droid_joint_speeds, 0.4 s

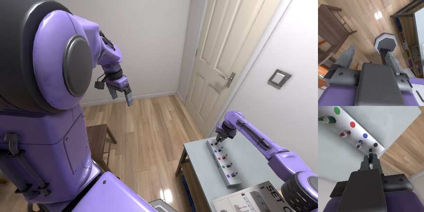R joints 82 11 81 46 -62 -92 -117, 641 -114 124, 0 0 -100, 2 100 0, 14. L joints 170 -14 -38 113 42 -81 -21, 381 411 423, 0 0 -100, 0 -100 0, 94. Torso joints 796. Base. Camera 120 42 758, 63 37 -68, 51 -86 0

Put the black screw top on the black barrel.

[0.08, -0.02, -0.20, -0.01, 0.17, 0.09, 1.90, 1.00, 0.00, 0.00, 0.00, 0.00, 0.00, 0.00, 0.00, 0.00, 0.000, 0.000, 0.000, 0.000]
